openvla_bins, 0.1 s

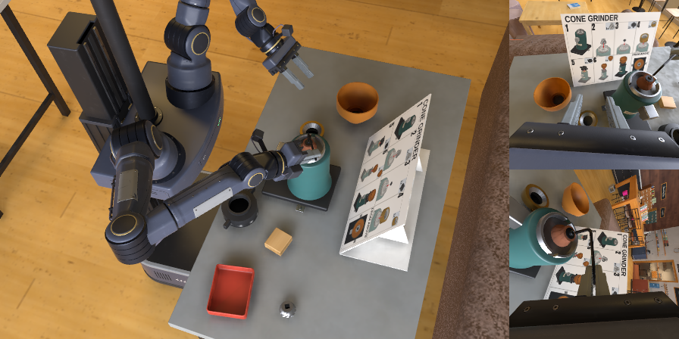R 156 -39 1476, 78 -18 59, 41 -57 -71, 4. L 143 -258 1611, 69 68 26, -56 72 -41, 40. Base. Camera 1503, -9 -54 -84

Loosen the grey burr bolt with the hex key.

129 129 129 128 128 128 1 128 128 128 128 128 128 92 128 128 128
